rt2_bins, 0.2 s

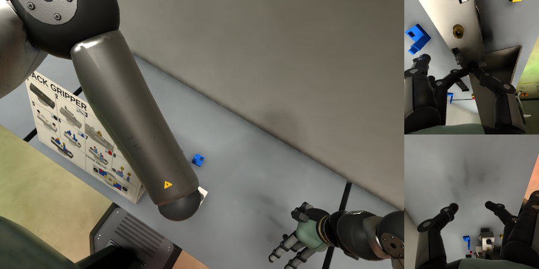R 405 -415 1006, -1 0 -100, -100 1 1, 52, tips 0 -35 145, 23 103 129, 0 34 147, -23 103 129. L 345 -20 946, 13 31 -94, -93 37 -1, 7, tips 0 13 143, 23 -81 144, 0 -12 145, -23 -82 143. Base. Camera 274 -121 1582, 37 10 -93, 51 -85 11

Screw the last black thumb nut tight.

0 128 128 128 128 128 128 150 128 128 128 128 128 128 128 128 128 128 128 128 128 129 130 129 128 152 223 128 136 130 128 118 121 128 115 132 128 120 124 128 128 128
